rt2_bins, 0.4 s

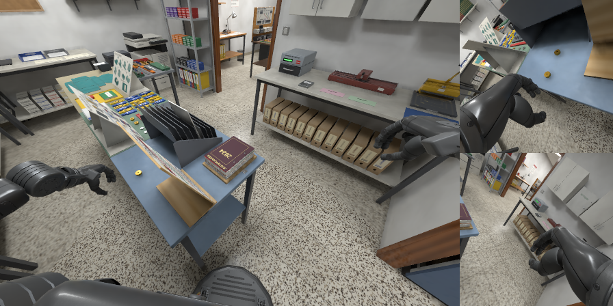R 385 -322 342, 34 -1 -94, 94 -2 34, 14, tips 15 32 124, 23 61 125, 6 62 126, -10 40 66, -22 39 59. L 325 520 96, 0 0 -100, -97 -26 0, 41, tips 15 -19 124, 23 -75 126, 6 -75 125, -10 -40 66, -21 -39 60. Base. Head 8 45. Camera 68 11 600, 70 10 -71, 14 -99 0

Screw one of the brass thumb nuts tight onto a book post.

0 129 129 128 128 128 128 216 128 128 128 128 128 128 128 128 128 128 128 128 128 128 128 187 127 109 127 128 126 146 128 128 128 128 128 128 128 128 128 128 128 128 128 128 128 128 128 128 128 128
